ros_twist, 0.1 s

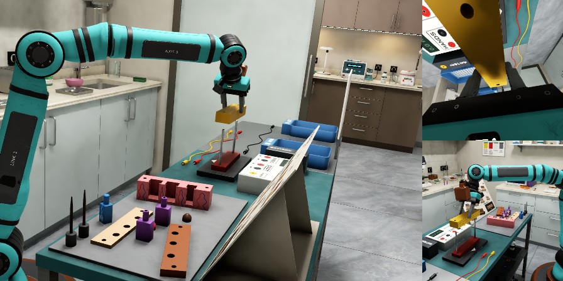R 500 600 222, -7 48 -87, -99 -14 0, 49. Camera 1084 -755 480, -42 87 -25, 88 46 10

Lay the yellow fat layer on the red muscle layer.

twist: {linear: {x: -0.003, y: -0.003, z: -0.010}, angular: {x: 0.00, y: 0.00, z: 0.00}}
gripper: {position: 0.030}
